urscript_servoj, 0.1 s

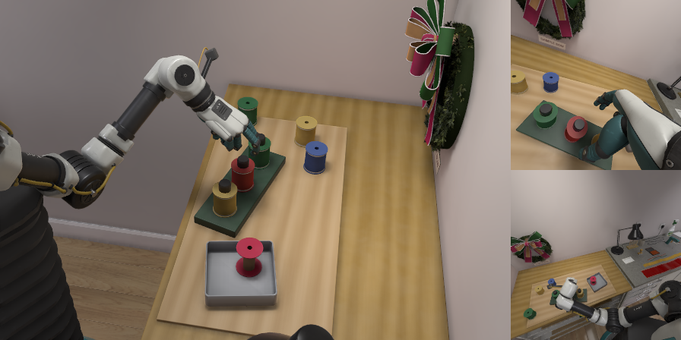R joints 34 -13 88 -44 -97 67, 560 -237 1064, 22 7 -97, 29 -96 -1, 85, tips 15 -4 124, 24 97 125, 6 97 126, -10 40 66, -21 39 60. Torso joints 446. Base. Camera -198 -976 1945, 55 49 -67, 69 -73 3
servoj([0.5966, -0.2193, 1.5336, -0.7698, -1.6908, 1.1758])
rq_move(28)
set_thumb([0.015, -0.004, 0.124])
set_index([0.024, 0.097, 0.125])
set_middle([0.006, 0.097, 0.126])
set_ring([-0.010, 0.040, 0.066])
set_little([-0.021, 0.039, 0.060])
set_torso([0.446])
set_base([0.000, 0.000, 0.0000])

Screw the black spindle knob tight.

servoj([0.5723, -0.2198, 1.5894, -0.7486, -1.6666, 1.1251])
set_thumb([0.015, -0.003, 0.124])
set_little([-0.021, 0.039, 0.059])
